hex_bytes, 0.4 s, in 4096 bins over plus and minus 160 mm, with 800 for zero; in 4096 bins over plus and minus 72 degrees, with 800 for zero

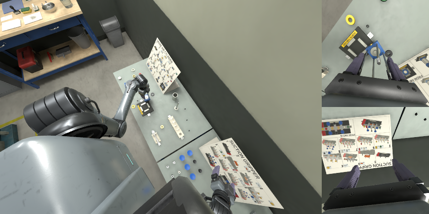R 342 671 -173, 57 71 42, -60 0 80, 94. L -135 850 407, 0 100 0, 39 0 92, 65. Base. Head 53 71. Camera 985, 0 95 32, 100 0 0

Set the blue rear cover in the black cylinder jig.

8008008008008008000008008008008008008006A37D93C48C0800800
